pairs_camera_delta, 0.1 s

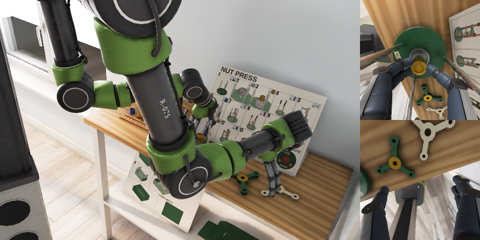R 233 175 991, -7 83 55, 62 46 -63, 126, tips 0 -75 146, 12 74 147, -12 74 147. L 74 52 1163, -9 82 57, 83 -26 50, 23, tips 0 20 145, 12 -20 146, -12 -20 146. Base. Camera 770, 7 -84 -55

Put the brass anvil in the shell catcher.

R: position x=+0 y=+0 z=+0 rotation rx=+0.0 ry=+0.0 rz=-0.1 index index_x=+0 index_y=+0 index_z=+0 | L: position x=+0 y=+6 z=+3 grip=-15 thumb thumb_x=+0 thumb_y=-11 thumb_z=-4 index index_x=+0 index_y=+9 index_z=-3 middle middle_x=+0 middle_y=+9 middle_z=-2 | base forward=+0 left=+0 turn_left=+0.0
